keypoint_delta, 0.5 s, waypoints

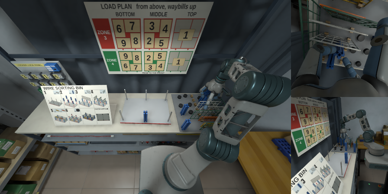R 463 555 471, 0 100 -1, -86 0 52, 34, tips 0 -27 158, 124 0 138, 0 27 157, -124 0 138. Base. Camera 1550, 0 76 65, 100 0 0

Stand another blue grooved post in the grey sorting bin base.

R500508500478500514523500486t500508500i500500500m500490498r500500500
